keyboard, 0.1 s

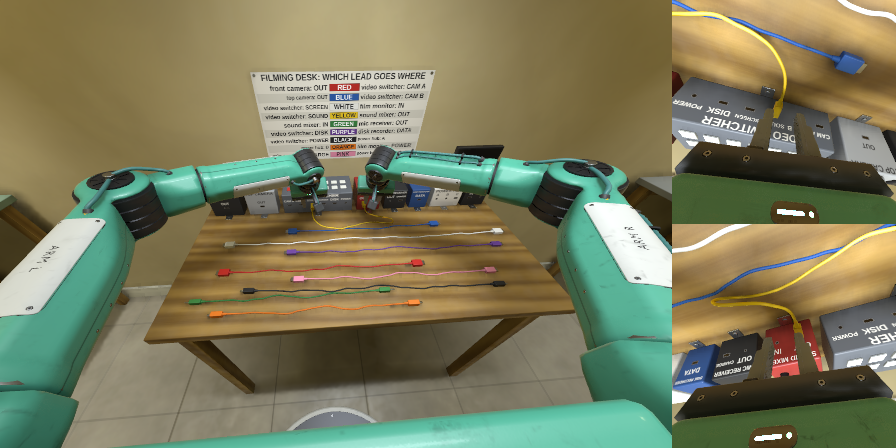R 125 480 631, 2 90 43, -100 -1 6, 28. L -92 483 619, -8 91 42, -98 1 -20, 28. Base. Head -4 43. Camera 561, 0 69 73, 100 0 0

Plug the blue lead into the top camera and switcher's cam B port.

R> d11 f1 s3 e4 L> a3 s5 q4
